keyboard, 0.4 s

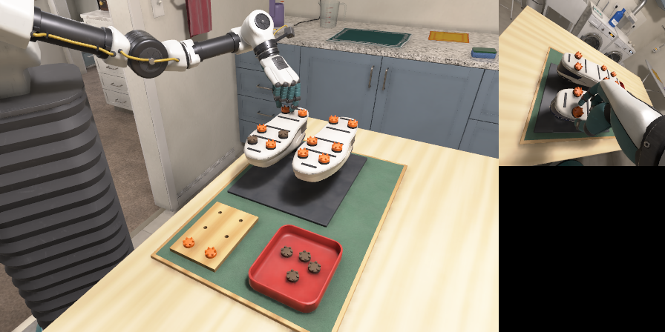R 87 428 932, 0 100 -1, 60 0 -80, 16, tips 10 25 124, 17 68 125, 7 44 64, -10 42 57, -22 42 51. Base. Camera 1445, -2 56 83, 100 4 0

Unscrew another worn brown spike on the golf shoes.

> a4 r29 s27 e9 z2 thumb 1 2 0 index -1 -2 1 middle -1 0 5 ring 0 2 6 little 0 -2 7
